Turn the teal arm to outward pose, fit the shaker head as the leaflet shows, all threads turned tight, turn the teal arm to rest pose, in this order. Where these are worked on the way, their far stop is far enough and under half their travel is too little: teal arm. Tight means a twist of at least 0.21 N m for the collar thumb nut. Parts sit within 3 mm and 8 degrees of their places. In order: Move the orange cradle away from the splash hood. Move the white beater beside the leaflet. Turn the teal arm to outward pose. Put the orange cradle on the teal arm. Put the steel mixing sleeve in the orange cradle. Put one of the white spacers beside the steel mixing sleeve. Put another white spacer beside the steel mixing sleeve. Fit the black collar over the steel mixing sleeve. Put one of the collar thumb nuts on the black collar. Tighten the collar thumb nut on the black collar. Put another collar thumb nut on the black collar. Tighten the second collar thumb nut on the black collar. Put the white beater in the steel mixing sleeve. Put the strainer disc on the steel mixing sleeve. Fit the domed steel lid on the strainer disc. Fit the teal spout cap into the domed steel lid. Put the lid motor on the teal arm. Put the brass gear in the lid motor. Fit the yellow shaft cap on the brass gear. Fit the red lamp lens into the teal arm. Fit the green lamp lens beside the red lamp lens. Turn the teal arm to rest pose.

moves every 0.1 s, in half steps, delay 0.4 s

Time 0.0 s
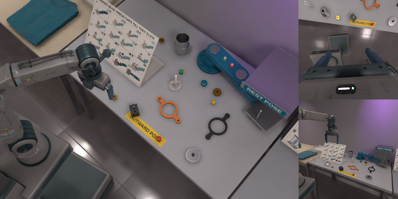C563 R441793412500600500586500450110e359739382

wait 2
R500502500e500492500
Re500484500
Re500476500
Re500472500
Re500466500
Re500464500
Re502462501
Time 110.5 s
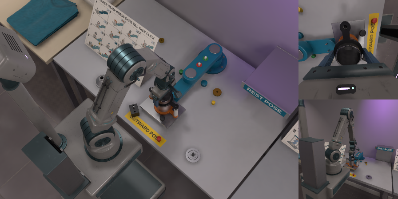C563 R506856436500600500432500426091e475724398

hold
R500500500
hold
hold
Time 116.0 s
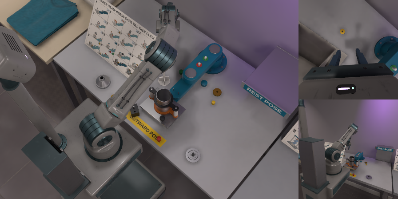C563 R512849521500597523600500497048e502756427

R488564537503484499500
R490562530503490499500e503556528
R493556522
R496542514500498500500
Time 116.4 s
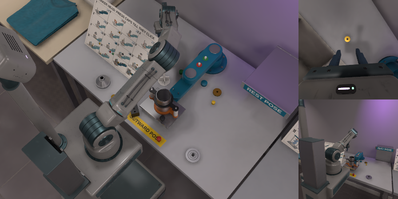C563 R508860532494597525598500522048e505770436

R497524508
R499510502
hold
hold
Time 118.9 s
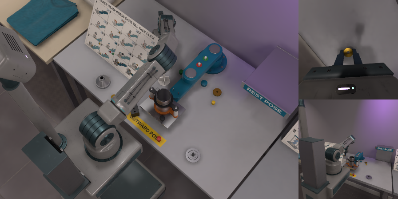C563 R505884541492596526595500530027e504791447

R543462408499496502500e536452419
R539464406500494500500e531452415
R534464403500494500500
R526460400499494502500
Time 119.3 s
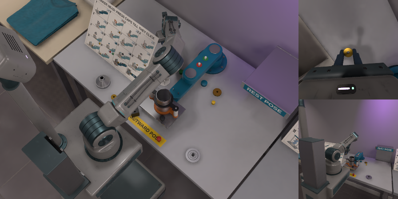C563 R511874529491596527595500532027e509780437

R515460400499494502500
R503460400
R491458399500494500500
R478458402499494502500e484446414
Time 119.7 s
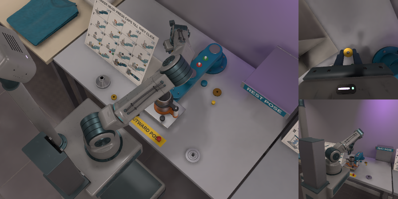C563 R520867509491596526594499535027e516769419

R465460406499494502500e478448417
R453460410499494502500e466446423
R443460415499494502500e457444427
R435462420e451446432
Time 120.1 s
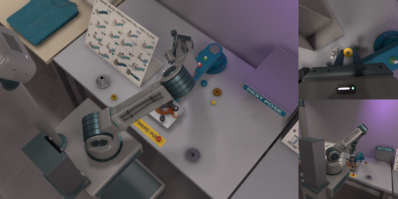C563 R520858487490596526592499539027e516757400

R432464425500496500500e446450436
R431466429500494500500
R434472436499494502500
R445492448
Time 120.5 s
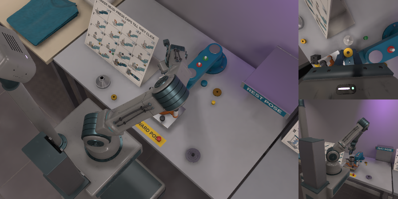C563 R510849468489596525590500543027e509745383

R460512462
R477524480
R491524492500498500500
R498514499
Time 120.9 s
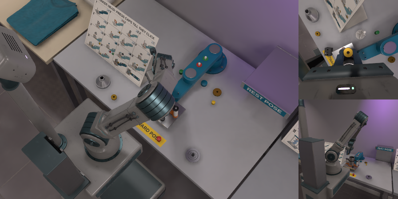C563 R496843453488596524589499545027e497734370

R500504500
hold
hold
hold
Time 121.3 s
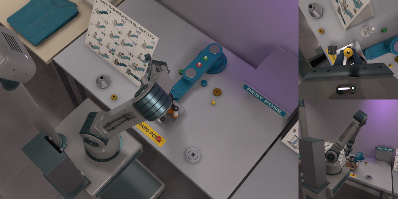C563 R492848449487596524589500546027e495733369

R503502499
R505504496
R505508496
R502508497
R501508498
R500508500
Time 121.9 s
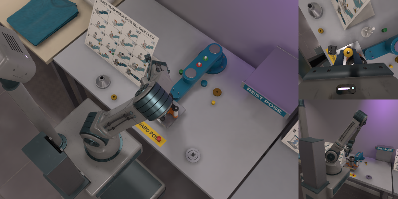C563 R492848449487596524589500546027e495733369

R500510500
R500510500
R500508500
R500508500
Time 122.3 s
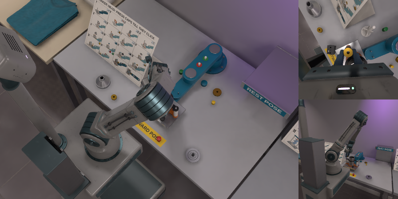C563 R492850448487596524589500546027e496734369

R500500500
hold
hold
hold
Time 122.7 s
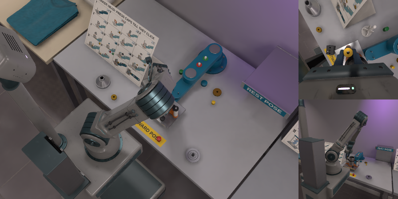C563 R492852448487596524589500547027e497734371

hold
hold
hold
R501502498
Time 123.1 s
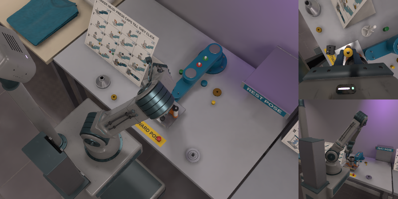C563 R492852448487596524589500546027e497734371

R501504498
hold
R500506500
hold
R501504498
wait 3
R499504497
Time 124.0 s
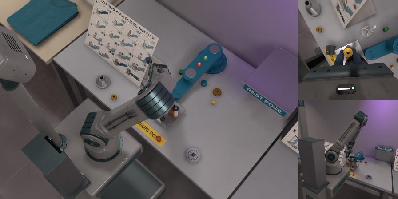C563 R492852448487596525589500546027e497734371

hold
R498504499
R497504501
hold
R499506502
R501506503
R501504503
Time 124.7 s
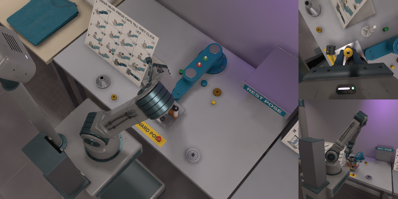C563 R492852448488596525589500546027e497734370

hold
R503504502
R504504500
hold
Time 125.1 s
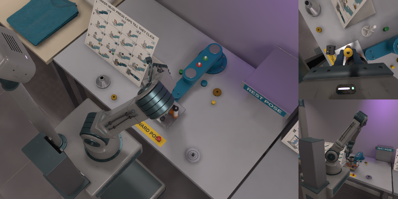C563 R492852448487596524589500546027e497734371

R504504498
R503504495
R500504496
R499504494
R496504495
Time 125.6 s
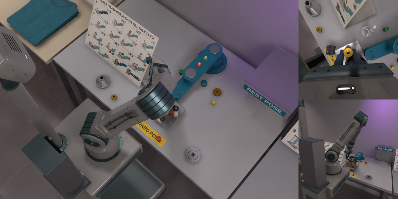C563 R493852448487596524589500547027e497735371

R495506497
R491504499
hold
R493506503
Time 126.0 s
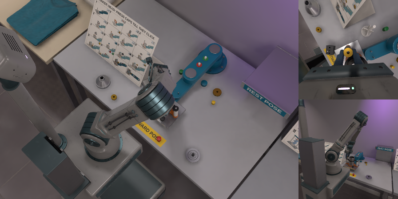C563 R493852448488596525589500546027e497734370

R497504505
R497504505
R498506506
R500504507
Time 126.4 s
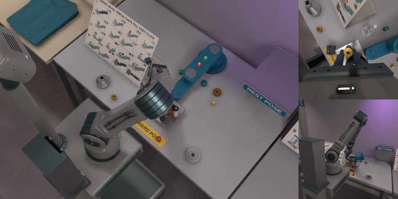C563 R492852447488596525589499546027e496734371

R501504506
R504504505
R498504503
R499502502
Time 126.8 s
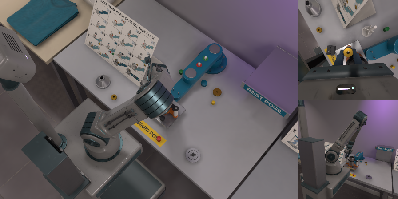C563 R492852448488596524589500546027e496734371

R499502502
R499504502
hold
R500504500
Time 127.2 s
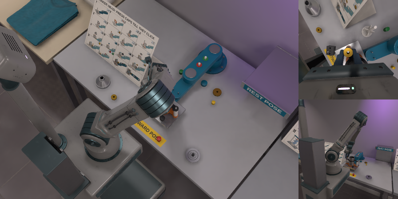C563 R492853449487596524589500546027e497734372

R500506500500500500500
R500506500
R500506500500500500500
R500506500498500499500
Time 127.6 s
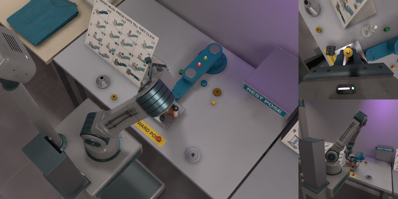C563 R492853449488596524589500546027e497734373

R500508500
hold
hold
hold
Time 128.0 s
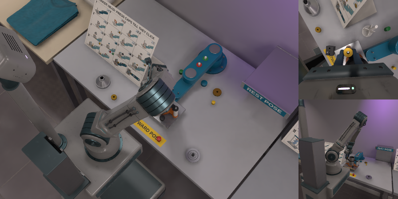C563 R492854448488596524589500546027e497734373

R501508498499500502500
R499506497
R502500501500500500500
hold
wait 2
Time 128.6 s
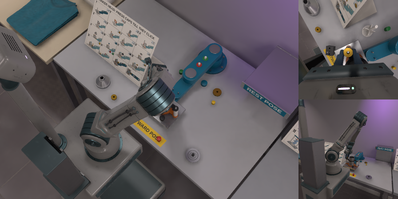C563 R492854448488596524589500546027e497735373

hold
R500500500500500500515
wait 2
R500500500
hold
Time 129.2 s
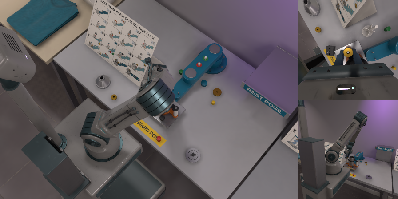C563 R492854448487596524589500546027e497735373

R500500500495500497500
R499502502485500493500
R501504503479500489500
R500504504474500488500
R499502502474500488500
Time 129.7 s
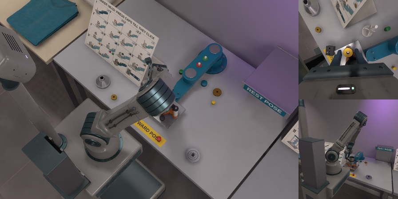C563 R492854448488596523589500546042e497734373

R499500502480500490500
R500500500488500492500
hold
R500500500498500499500
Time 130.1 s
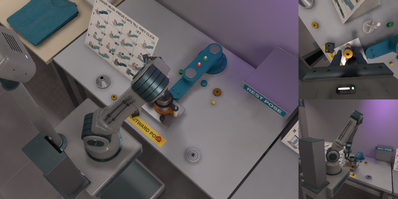C563 R492855449495600508589501546042e493731384

R502500501500500500460
R500500500500500500460
R500500500500500500471
hold
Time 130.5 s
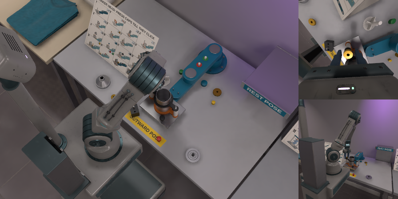C563 R492855449500600500589500546042e491731390

hold
hold
R502502501
hold
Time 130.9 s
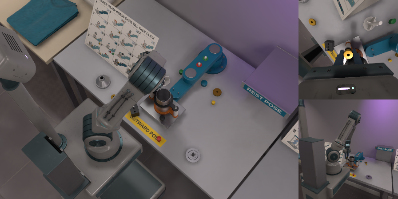C563 R492855449500600500589500546027e491731391

hold
R500500500
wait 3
R502502501500542500500
R502502501500586500500
R502502501498602499500
R500502500498604499500
R500502500500604500500
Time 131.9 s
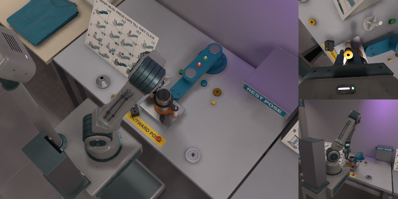C563 R492855449500600500589500546027e491731391

R500502500498604499500e474490519
R498502499498602499500
R497502501500602500500
R497502501498604499500
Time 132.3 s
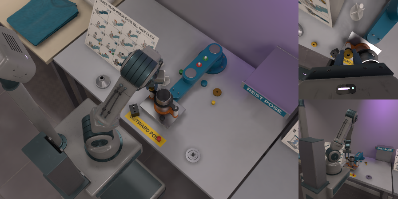C563 R492855449500600500598500479027e484727396

R497502501498604499500
R497502501498604499500
R497502501498602499500e480496516
R496502502498602499500
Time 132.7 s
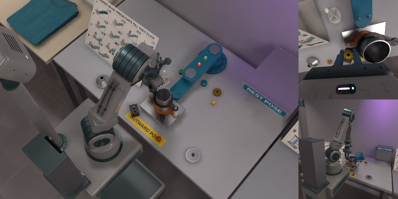C563 R492855449500600500556500417027e478725399

R499500502498604499500
R498500503500604500500
R500500504501602498500
R500500504499602497500
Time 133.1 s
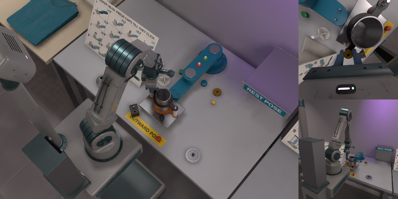C563 R492855449500600500483500401027e473724403

R501500506500604500500e487498513
R501500506501604498500
R503500507501596498500
R503500507501560498500
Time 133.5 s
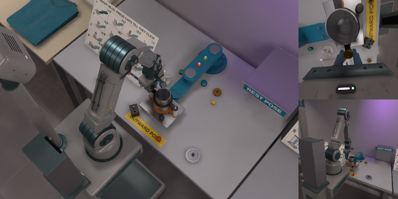C563 R492855449500600500419500441027e468724406

R503500507501522498500
hold
hold
R502500501500500500500
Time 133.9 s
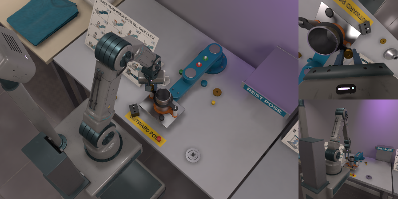C563 R491855448499600500401499511027e464723409

hold
hold
hold
R500500500500500500500
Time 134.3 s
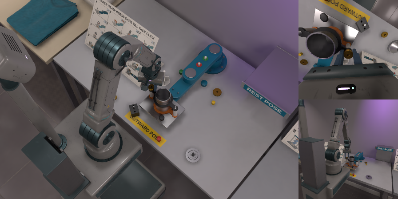C563 R491855448499600500402499521027e464723409

hold
hold
hold
R500500500500500500510
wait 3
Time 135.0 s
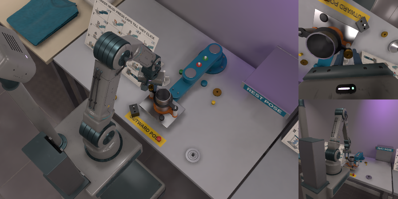C563 R491855448499600500402499522027e464723409

R502500501500488500500
R503500502501450498500
R504500505501416498500
R502500504500400500500
R502500501499396502500
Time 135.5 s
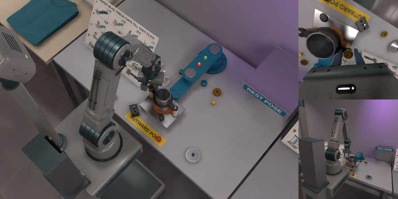C563 R491855448499600500402499522037e464723409

R500500500499396502500
R500500500500396500500
R500500500502396501500e524502482
R500500500501396503500
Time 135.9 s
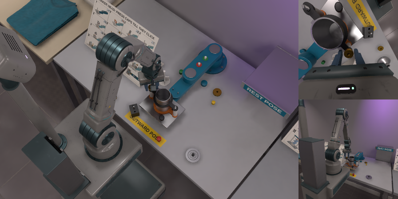C563 R492855449500600500405500470037e466723408

R500500500499396502500
R500500500500396500500
R498500499500396500500e525506480
R498500499500396500500
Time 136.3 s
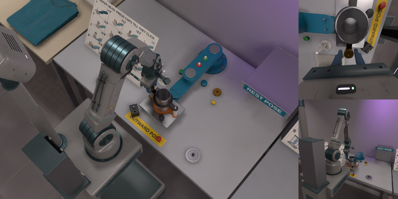C563 R492855449500600500454500411037e470724405

R500500500502396501500
R500500500500396500500
R500500500500398500500
R500502500499398502500
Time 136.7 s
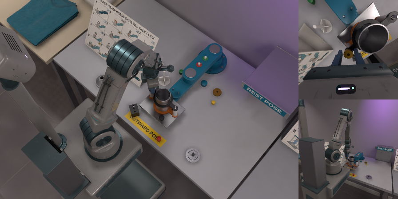C563 R492855449500600500520500402037e475725401

R500502500499396502500e537514476
R500500500500396500500
R500500500500396500500
R500500500500396500500
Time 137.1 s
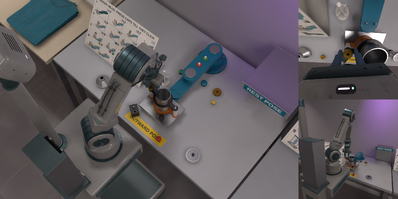C563 R492855449500600500588500452037e480726398

R502500501502396501500e543522473
R500500500499396502500
R500500500500396500500
R499500502500396500500
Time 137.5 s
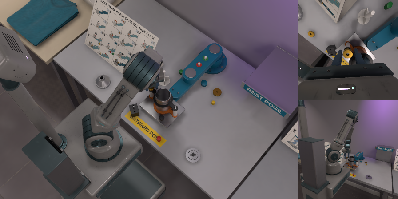C563 R492855449500600500596500528037e487729393

R498500499502398501500e546534470
R501502498501398503500
R501502498500396500500
R499500502500406500500
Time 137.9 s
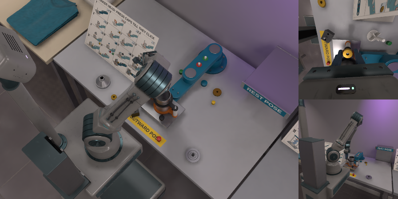C563 R492855449500600500549500587037e496734388

R497500501500444500500
R500500500500480500500
hold
R500500500500502500482
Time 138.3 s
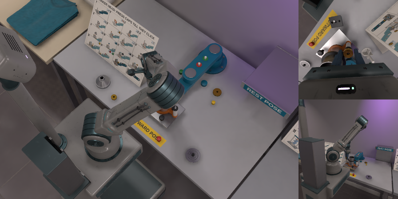C563 R492855449500600500474500596037e506741382

hold
hold
hold
R500500500500510500500
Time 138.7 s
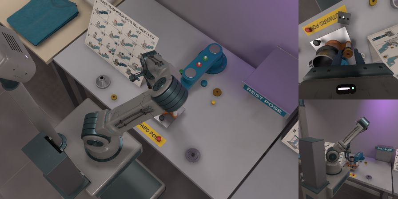C563 R492855449500600500450500586037e508744381

R500500500500546500500e486488507
R500500500500584500500
R500500500500602500500
R500500500500604500500
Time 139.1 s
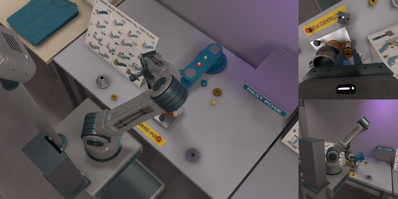C563 R492855449500600500451500587028e508743381

R500500500498604499500e459470526
R499500502498604499500
R501500503500604500500
R501500503498604499500
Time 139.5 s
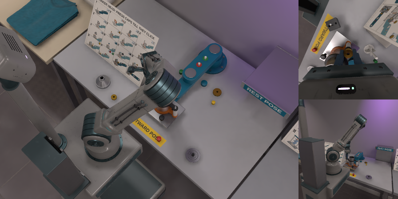C563 R492855449500600500510500599027e502738384

R501498503498604499500
R501498503499604497500e466482523
R502498504501604498500
R502498504501604498500
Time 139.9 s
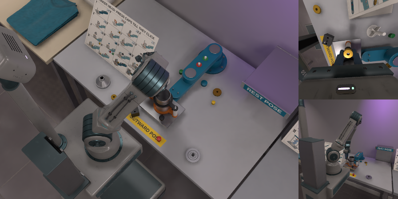C563 R492855449499600500571500571027e493732389

R502498504501604498500
R503498502501604498500
R503498502499604497500
R503498502499604497500
